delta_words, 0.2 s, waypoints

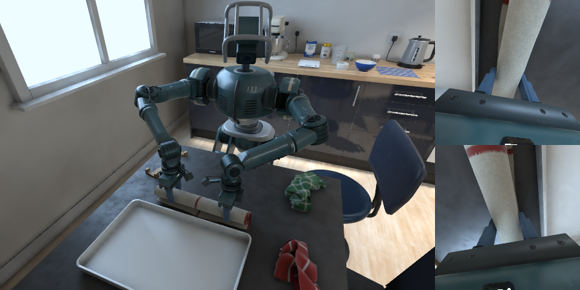R -165 671 689, 0 100 0, -39 0 -92, 46. L 44 669 602, 0 100 0, 38 0 93, 46. Base. Camera 705, 0 54 84, 100 0 0

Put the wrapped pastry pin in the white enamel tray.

R left 2 up 32 near 4 tipaway 0 close 10 L left 2 up 31 near 3 tipaway 0 close 10 B500500500
